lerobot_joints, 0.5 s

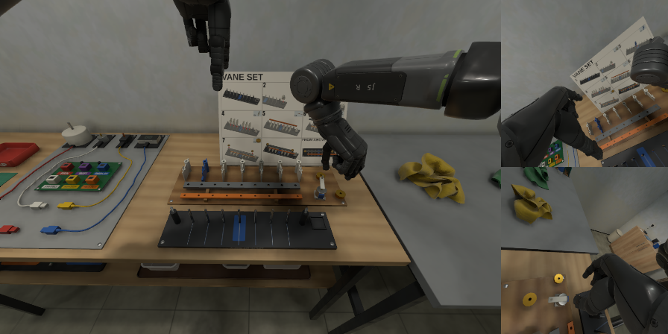R joints 130 19 -126 74 -60 113 -9, 516 -217 941, 0 0 -100, -64 -77 0, 24, tips 15 20 124, 15 74 125, 6 44 74, -10 40 66, -22 39 60. L joints 134 20 -80 81 86 -98 60, 532 51 1165, 0 0 -100, -100 0 0, 72, tips 15 12 123, 16 -105 124, 6 -44 74, -10 -41 66, -21 -39 60. Torso joints 177. Base. Head 0 32. Camera 171 0 1264, 74 0 -67, 0 -100 0
{"right_j1.pos": 130.2, "right_j2.pos": 18.7, "right_j3.pos": -126.1, "right_j4.pos": 74.3, "right_j5.pos": -60.1, "right_j6.pos": 113.1, "right_j7.pos": -8.8, "right_grip.pos": 25, "right_thumb_x.pos": 14.9, "right_thumb_y.pos": 19.5, "right_thumb_z.pos": 124.4, "right_index_x.pos": 15.1, "right_index_y.pos": 74.2, "right_index_z.pos": 125.1, "right_middle_x.pos": 6.3, "right_middle_y.pos": 43.6, "right_middle_z.pos": 74.3, "right_ring_x.pos": -9.9, "right_ring_y.pos": 40.5, "right_ring_z.pos": 66.1, "right_little_x.pos": -21.5, "right_little_y.pos": 39.3, "right_little_z.pos": 59.5, "left_j1.pos": 134.3, "left_j2.pos": 19.8, "left_j3.pos": -80.5, "left_j4.pos": 80.5, "left_j5.pos": 86.2, "left_j6.pos": -98.2, "left_j7.pos": 60.3, "left_grip.pos": 75, "left_thumb_x.pos": 15.1, "left_thumb_y.pos": 12.3, "left_thumb_z.pos": 123.0, "left_index_x.pos": 15.6, "left_index_y.pos": -105.5, "left_index_z.pos": 123.8, "left_middle_x.pos": 6.0, "left_middle_y.pos": -43.7, "left_middle_z.pos": 74.4, "left_ring_x.pos": -10.1, "left_ring_y.pos": -40.6, "left_ring_z.pos": 66.3, "left_little_x.pos": -21.5, "left_little_y.pos": -39.2, "left_little_z.pos": 59.7, "t1.pos": 177.1, "forward.pos": 0.0, "left.pos": 0.0, "turn_left.pos": 0.0, "pan.pos": 0.0, "tilt.pos": 32.1}

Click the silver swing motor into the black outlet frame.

{"right_j1.pos": 123.1, "right_j2.pos": 15.6, "right_j3.pos": -126.5, "right_j4.pos": 65.1, "right_j5.pos": -55.5, "right_j6.pos": 111.6, "right_j7.pos": 0.7, "right_grip.pos": 25, "right_thumb_x.pos": 14.8, "right_thumb_y.pos": 19.6, "right_thumb_z.pos": 124.4, "right_index_x.pos": 14.9, "right_index_y.pos": 74.4, "right_index_z.pos": 125.1, "right_middle_x.pos": 6.5, "right_middle_y.pos": 43.6, "right_middle_z.pos": 74.6, "right_ring_x.pos": -10.0, "right_ring_y.pos": 40.8, "right_ring_z.pos": 66.2, "right_little_x.pos": -21.3, "right_little_y.pos": 39.3, "right_little_z.pos": 59.7, "left_j1.pos": 134.4, "left_j2.pos": 19.9, "left_j3.pos": -80.5, "left_j4.pos": 80.6, "left_j5.pos": 86.2, "left_j6.pos": -98.2, "left_j7.pos": 60.3, "left_grip.pos": 75, "left_thumb_x.pos": 15.1, "left_thumb_y.pos": 12.0, "left_thumb_z.pos": 123.1, "left_index_x.pos": 15.7, "left_index_y.pos": -105.7, "left_index_z.pos": 124.2, "left_middle_x.pos": 6.0, "left_middle_y.pos": -43.6, "left_middle_z.pos": 74.3, "left_ring_x.pos": -10.2, "left_ring_y.pos": -40.7, "left_ring_z.pos": 66.2, "left_little_x.pos": -21.2, "left_little_y.pos": -39.2, "left_little_z.pos": 59.5, "t1.pos": 177.1, "forward.pos": -0.2, "left.pos": 0.2, "turn_left.pos": 0.0, "pan.pos": 0.0, "tilt.pos": 32.0}
